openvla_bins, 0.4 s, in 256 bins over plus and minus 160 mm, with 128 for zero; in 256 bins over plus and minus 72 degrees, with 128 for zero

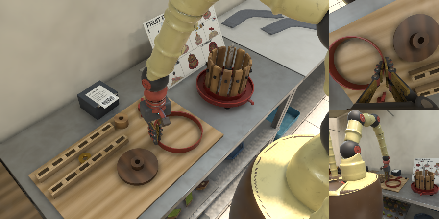R -31 99 1062, -1 69 72, -90 31 -31, 3. Base. Camera 884, 1 -69 -72

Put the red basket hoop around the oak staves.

137 78 89 128 128 127 0 128 128 128
